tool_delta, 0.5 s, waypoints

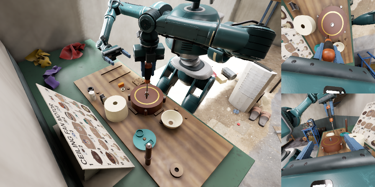R -115 475 742, 63 -1 -77, -77 0 -63, 100. L 25 400 521, -2 100 -1, 99 2 15, 29. Base. Camera 1485, -1 71 71, 100 1 0

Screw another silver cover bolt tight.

R500501500500500500500 L577518495499501386471 B500500500
